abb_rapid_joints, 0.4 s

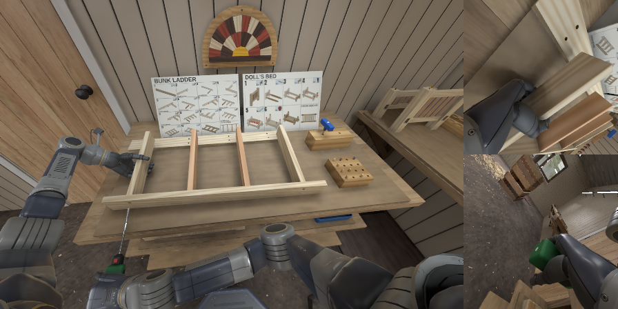R joints -28 38 -77 83 7 -39 16, 194 326 784, 25 35 -90, -13 94 33, 17, tips 11 13 128, 24 48 112, 5 41 115, -12 47 116, -37 84 109. L joints 44 66 -53 33 96 -94 67, 596 299 892, 2 -100 -8, -20 -8 98, 34, tips 16 -23 122, 21 -76 124, 4 -68 125, -12 -73 120, -27 -83 109. Torso joints 532. Base. Head -4 45. Camera 116 -2 1395, 70 -5 -71, -7 -100 0
T_ROB_R: MoveAbsJ [-27.9,37.8,-77.2,82.7,6.8,-39.2,16.2], vmax, fine, tool0;
T_ROB_R: g_MoveTo 16.7;
T_ROB_R: Set_thumb [11.2,13.1,127.6];
T_ROB_R: Set_index [23.8,48.3,112.0];
T_ROB_R: Set_middle [5.0,41.2,115.0];
T_ROB_R: Set_ring [-11.8,47.0,116.3];
T_ROB_R: Set_little [-36.7,83.7,108.9];
T_ROB_L: MoveAbsJ [44.4,66.1,-53.2,32.6,96.1,-94.3,67.0], vmax, fine, tool0;
T_ROB_L: g_MoveTo 34.2;
T_ROB_L: Set_thumb [15.5,-22.8,121.7];
T_ROB_L: Set_index [21.0,-75.7,123.7];
T_ROB_L: Set_middle [3.8,-68.3,124.6];
T_ROB_L: Set_ring [-11.8,-72.6,120.5];
T_ROB_L: Set_little [-27.0,-82.7,108.6];
Set_torso [531.7];
Set_base [0.0,0.0,0.0];
Set_head [-4.0,44.9];

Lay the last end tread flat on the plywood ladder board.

T_ROB_R: MoveAbsJ [-25.9,39.0,-78.1,83.2,9.5,-38.8,13.9], vmax, fine, tool0;
T_ROB_R: g_MoveTo 1.4;
T_ROB_R: Set_thumb [9.5,22.2,127.6];
T_ROB_R: Set_index [18.9,39.8,105.8];
T_ROB_R: Set_middle [5.3,37.0,111.8];
T_ROB_R: Set_ring [-10.0,37.8,111.1];
T_ROB_L: MoveAbsJ [44.6,66.1,-53.4,33.3,96.0,-94.2,67.1], vmax, fine, tool0;
T_ROB_L: g_MoveTo 19.3;
T_ROB_L: Set_thumb [18.3,-71.8,99.7];
T_ROB_L: Set_index [20.1,-44.8,115.2];
T_ROB_L: Set_middle [5.0,-50.7,118.3];
T_ROB_L: Set_ring [-10.9,-62.7,117.6];
T_ROB_L: Set_little [-26.4,-77.6,109.3];
